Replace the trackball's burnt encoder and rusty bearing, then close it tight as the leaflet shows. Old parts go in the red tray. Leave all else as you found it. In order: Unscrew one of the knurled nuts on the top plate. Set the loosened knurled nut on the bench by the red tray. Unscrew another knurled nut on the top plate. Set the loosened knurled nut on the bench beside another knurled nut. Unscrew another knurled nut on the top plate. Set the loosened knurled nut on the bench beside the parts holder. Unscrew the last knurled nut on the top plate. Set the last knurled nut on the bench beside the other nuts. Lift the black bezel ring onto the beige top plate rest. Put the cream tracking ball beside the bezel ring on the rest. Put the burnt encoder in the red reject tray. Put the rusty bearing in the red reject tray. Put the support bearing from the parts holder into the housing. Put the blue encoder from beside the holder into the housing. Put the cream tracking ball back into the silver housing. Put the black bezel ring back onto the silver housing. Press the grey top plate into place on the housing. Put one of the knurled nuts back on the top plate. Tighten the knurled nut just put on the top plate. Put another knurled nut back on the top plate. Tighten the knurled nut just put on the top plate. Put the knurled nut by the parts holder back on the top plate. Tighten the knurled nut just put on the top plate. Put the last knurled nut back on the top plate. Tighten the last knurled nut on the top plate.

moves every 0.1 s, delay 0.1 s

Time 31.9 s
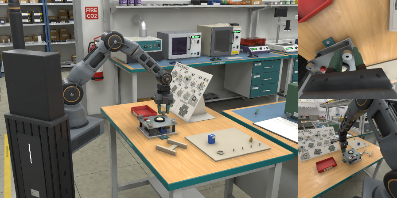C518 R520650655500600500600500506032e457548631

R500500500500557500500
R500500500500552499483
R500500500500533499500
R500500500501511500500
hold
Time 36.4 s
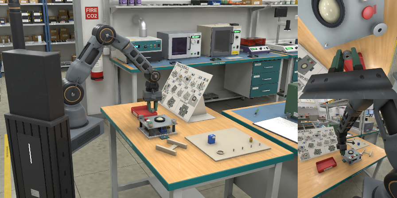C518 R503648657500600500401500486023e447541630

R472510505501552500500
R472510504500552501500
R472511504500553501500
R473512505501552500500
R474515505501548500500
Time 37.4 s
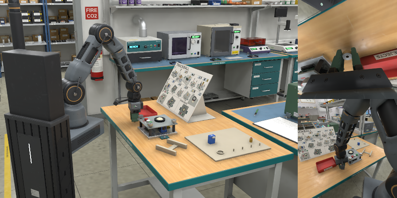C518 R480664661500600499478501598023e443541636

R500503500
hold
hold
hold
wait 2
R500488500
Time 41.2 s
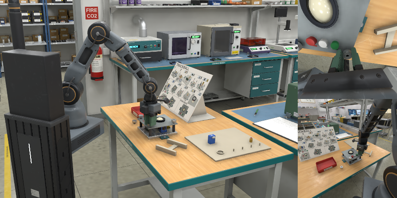C518 R502650613500600500572500431023e445537612

R500500500500476500500
R500500500500455500500
R500500500500445500500
R500500500500443500500
R500500500500443500500
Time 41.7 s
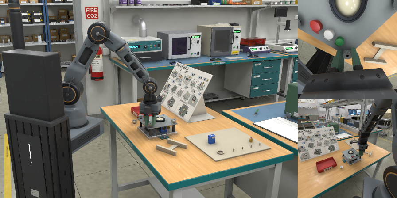C518 R502650613500600500598500480023e445537612

R500500500500442500500
R500500500499443500500
R500500500499443500500
R500500500500443500500
R500500500500443500500
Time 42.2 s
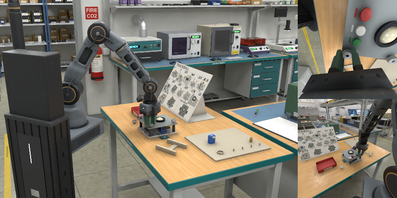C518 R502650613500600500564500577023e445537612

R500500500500442500500
R500501500499443500500
R501501500499443500500
R501501500500443500500
R500501500500443499500
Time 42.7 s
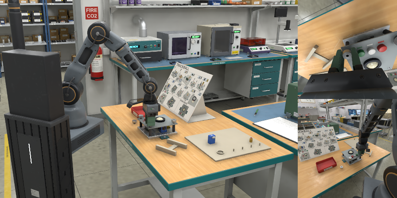C518 R502650613500600500474500597023e445537612

R500501500500443499500
R500501501499443500500
R500501501499442500500
R500501501499443500500
R500501501500443500500
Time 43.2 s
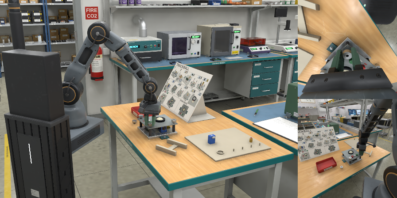C518 R502649613500600500401500512023e445537612

R500501501500443500500
R500501501500444500500
R500501501500444500500
R500501501500447500510
R500501500500466500509
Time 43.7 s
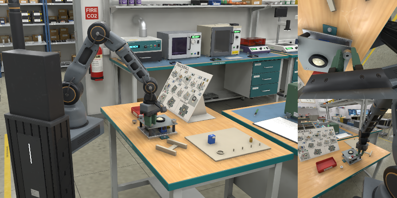C518 R502649613500600500441500419023e445537612

hold
hold
hold
hold
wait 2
R500500500500523500500
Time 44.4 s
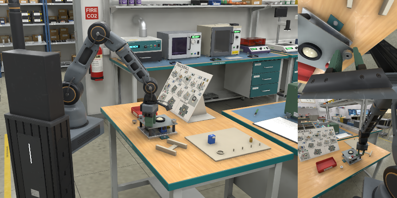C518 R502650613500600500468500405032e445537612

R500500500500547500500
R500500500500555500500
R500500501500555500500
R500500501500557500500
R499500500500557500500
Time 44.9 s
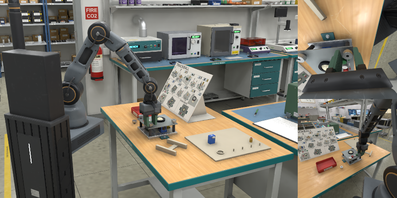C518 R502650613500600500407500463032e445537612

R499500500500557500500
R500500500500556500500
R501500500501556500500
R500500500501556500500
R500500500500557500500
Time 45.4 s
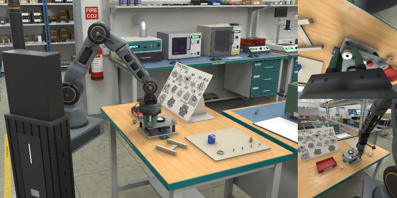C518 R502650613500600500423500563032e445537612

R500500500500556500500
R500500500500556500500
R500499500500556500500
R500499500501556500500
R500500500501556500500
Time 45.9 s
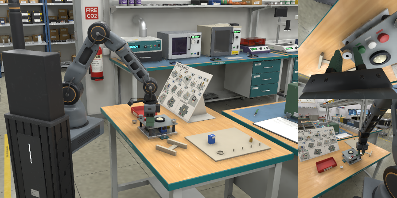C518 R502650613500600500517500599032e445537612

R500501500500556500500
R500500500500556500500
R500500500500556500500
R500500500501557500500
R500500500501556500500
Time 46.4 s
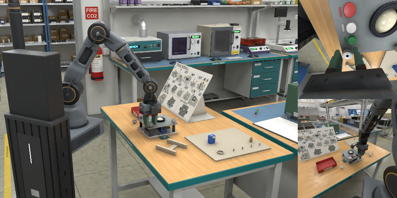C518 R502650613500600500594500534032e445537612

R500500500500556500500
R500500500500557500500
R500500500500557500500
R500500500500557500500
R500500500500552500483
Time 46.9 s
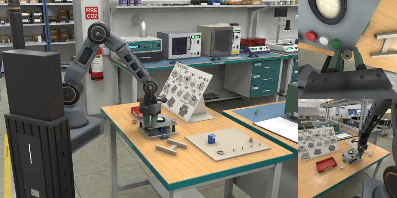C518 R502650613500600500575500434032e445537612

R500500500500532500500
R500500500500512500500
hold
hold
hold
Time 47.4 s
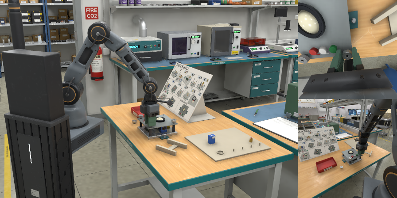C518 R502650613500600500544500410024e445537612

hold
hold
R500500500500496500500
R500500500500476500500
R500500500500455500500
R500500500500446500500
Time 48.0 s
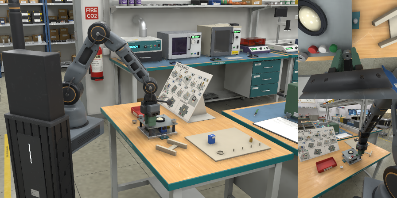C518 R502650613500600500557500418023e445537612

R500500500500444500500
R500500500500444500500
R500500500500444500500
R500500500500444500500
R500500500500443500500
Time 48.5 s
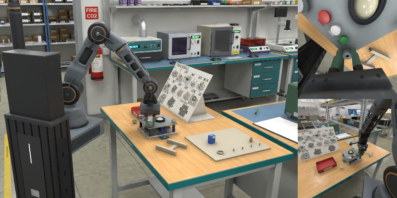C518 R502650613500600500600500507023e445537612

R500500500499443499500
R500500500499444499500
R500500500500444500500
R500500500500444500500
R500500500499444500500
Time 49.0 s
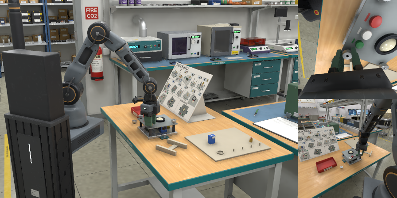C518 R502650613500600500543500590023e445537612

R500500500499443500500
R500500500499444500500
R500500500499444500500
R500500500499444500500
R500500500499443500500
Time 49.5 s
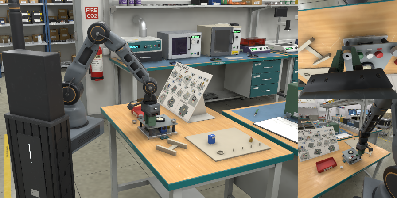C518 R502650613500600500442500582023e445537612

R500500500499443499500
R500500500499444499500
R500500500500444500500
R500500501500444500500
R500500501500444500500
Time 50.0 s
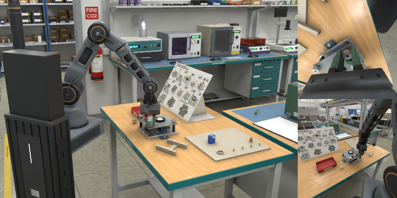C518 R502650613500600500401500489023e445537612

R500500501500443500500
R500500500500444499500
R500500500500448499510
R500500500500468500509
R500500500500488500500
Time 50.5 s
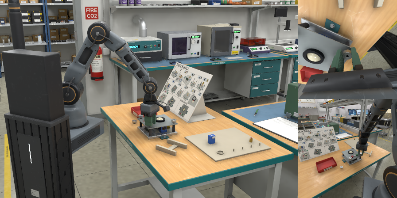C518 R502650613500600500450500413023e445537612

hold
hold
hold
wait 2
R500500500500524500500
R500500500500547500500
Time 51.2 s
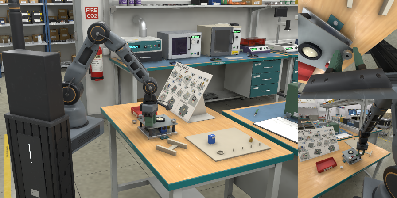C518 R502650613500600500468500405032e445537612

R500500500500555500500
R500500501500556500500
R500500501500557500500
R500500500500556500500
R500500500501556500500
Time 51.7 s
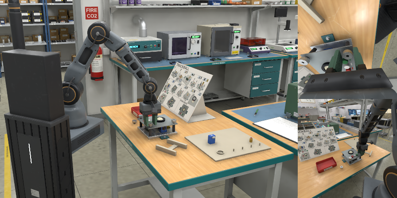C518 R502650613500600500404500474032e445537612

R500500500501556500500
R500500500500556500500
R500500500500556500500
R500500500500557500500
R500500500501557500500
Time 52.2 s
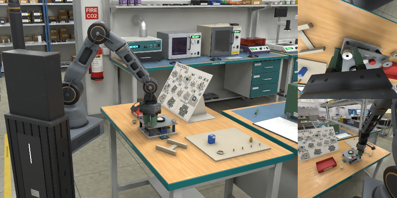C518 R502650613500600500429501571032e445537612

R500500500501556500500
R499500500501556500500
R500500500500556500500
R500500500500556500500
R500500500501556500500
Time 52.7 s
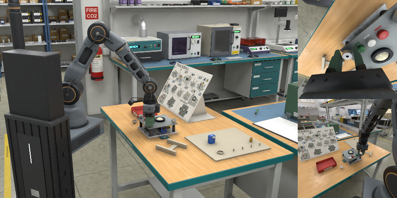C518 R502650613500600500527500596032e445537612

R500500500501557500500
R500500500501557500500
R500500500500556500500
R500500500500556500500
R500500500501557500500
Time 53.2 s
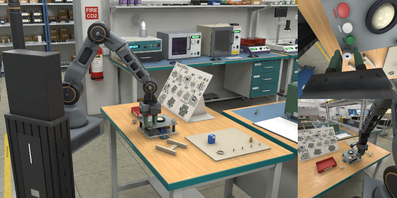C518 R502650613500600500597500524032e445537612

R500500500501557500500
R500500500500557500500
R500500500500556500500
R500500500500552500483
R500500500500533500500
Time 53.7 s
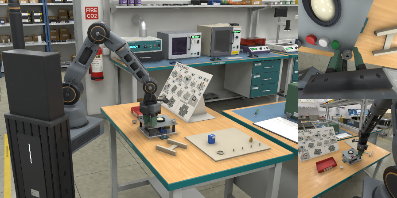C518 R502650613500600500568500427032e445537612

R500500500500512500500
hold
hold
hold
R500500500500496500500
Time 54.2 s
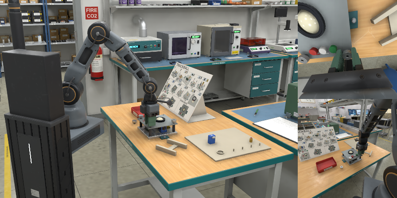C518 R502650613500600500544500410024e445537612

R500500500500476500500
R500500500500455500500
R500500500500445500500
R500500500500443500500
R500500500500443500500
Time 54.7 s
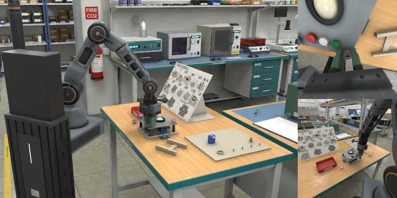C518 R502650613500600500585500447023e445537612

R500500500499444500500
R500500500499443500500
R500500500500443500500
R500500500500444500500
R500500500500443500500
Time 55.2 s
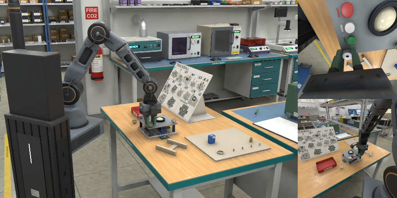C518 R502650613500600500587500549023e445537612

R500500500499443500500
R500500500499443500500
R500500500500443500500
R500500500500442500500
R500500500499442500500
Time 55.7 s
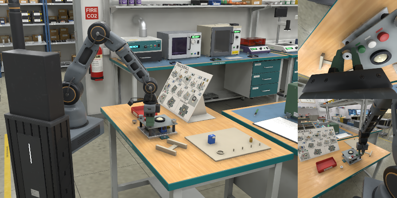C518 R502650613500600500499500600023e445537612

R500500500499443500500
R500500500499443500500
R500500500500443499500
R500500500500443499500
R500500500499444500500
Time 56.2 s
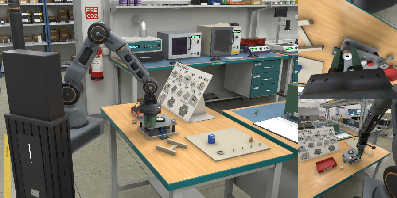C518 R502650613500600500417500555023e445537612

R500500500499443499500
R500500500499447499510
R500500500500466500509
R500500500500488500500
hold
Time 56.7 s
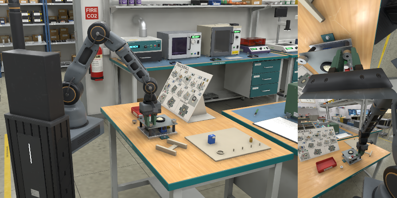C518 R502650613500600500410500457023e445537612

hold
hold
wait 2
R500500500500524500500
R500500500500547500500
R500500500500556500500
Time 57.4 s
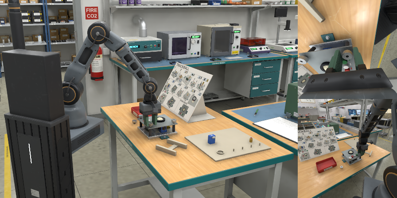C518 R502650613500600500405500469032e445537612

R500500500500557500500
R500500500501558500500
R500500500501557500500
R500500500500557500500
R500500500500557500500
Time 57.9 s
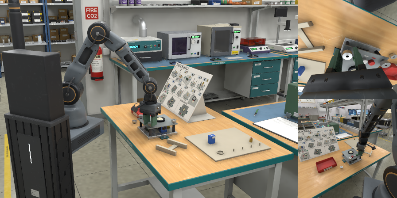C518 R502650613500600500420500560032e445537612

R500500501500557500500
R500500500501557500500
R500500500501557500500
R500500500500557500500
R500500500500556500500
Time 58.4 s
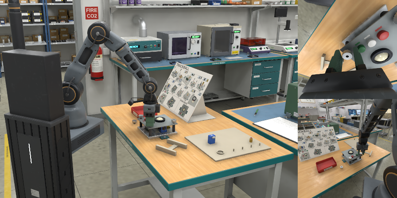C518 R502650613500600500525500597032e445537612

R500500500501557500500
R500500500501558500500
R500500500500557500500
R500500500500556500500
R500500500501557500500
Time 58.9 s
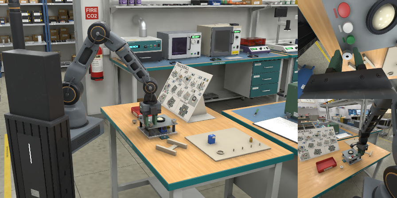C518 R502650613500600500597500525032e445537612

R500500500501557500500
R500500500500557500500
R500500500500557500500
R500500500500554500483
R500500500500533500500
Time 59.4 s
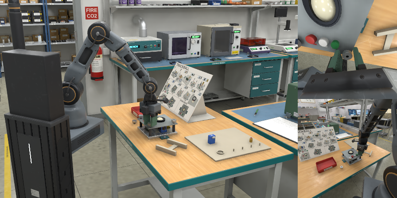C518 R502650613500600500569500427032e445537612

R500500500500512500500
hold
hold
hold
R500500500500496500500
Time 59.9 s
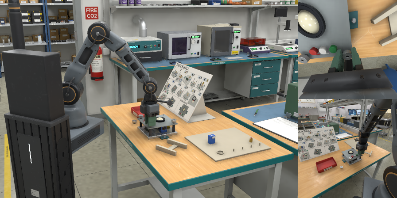C518 R502650613500600500544500410024e445537612

R500500500500476500500
R500500500500455500500
R500500500500446500500
R500500500500444500500
R500500500500444500500
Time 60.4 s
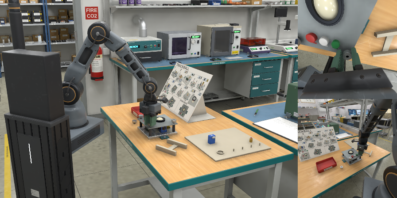C518 R502650613500600500585500447023e445537612

R500500500499444500500
R500500500499443500500
R500500500500444500500
R500500500500444500500
R500500500499443500500
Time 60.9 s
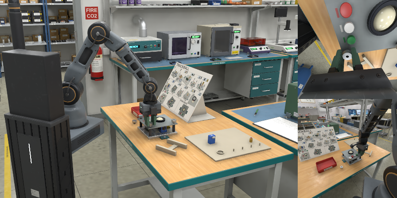C518 R502650613500600500588500547023e445537612

R500500500499444500500
R500500500500444500500
R500500500500443500500
R500500500499444499500
R500500500500443499500
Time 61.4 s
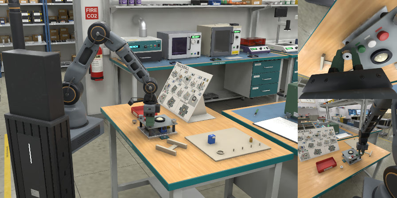C518 R502650613499600500502500600023e445537612

R500500500500443500500
R500500500499444500500
R500500500499444500500
R500500500499444500500
R500500500499443499500
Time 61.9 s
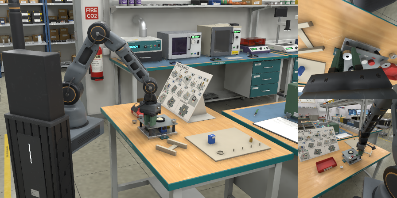C518 R502650613500600500414500551023e445537612

R500500500500444499500
R500500500500443500500
R500500500499444500500
R500500500500444499500
R500500500500443499500
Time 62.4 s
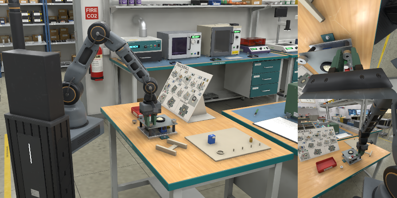C518 R502650613500600500413500450023e445537612

R500500500500447500510
R500500500500468500509
R500500500500488499500
hold
hold
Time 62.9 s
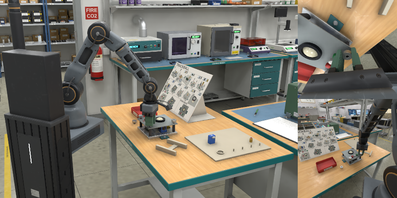C518 R502650613500600500468500405023e445537612

hold
hold
hold
R500500500500524500500
R500500500500548500500
R500500500500556500500
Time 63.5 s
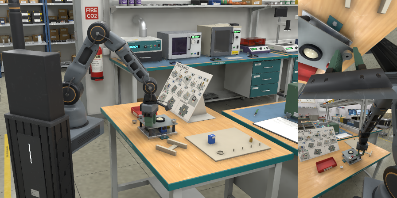C518 R502650613500600500455500411032e445537612

R500500500500556500500
R500500501501557500500
R500500501501558500500
R500500500500557500500
R500500500500556501500
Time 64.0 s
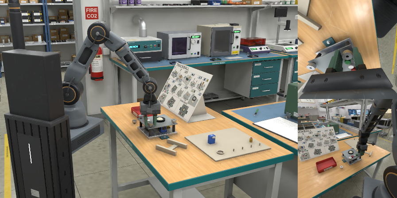C518 R502650613501600500400501496032e445537612

R500500500501557500500
R500500500501557500500
R500500500500557500500
R500500500500557500500
R500500500501557500500
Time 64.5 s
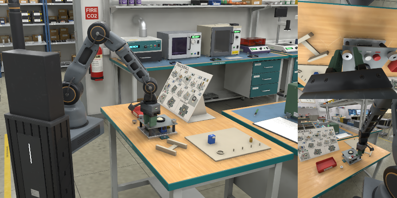C518 R502650613500600500448500586032e445537612

R500500500501557500500
R500500500500557500500
R500500500500557500500
R500500500501557500500
R500500500501557500500
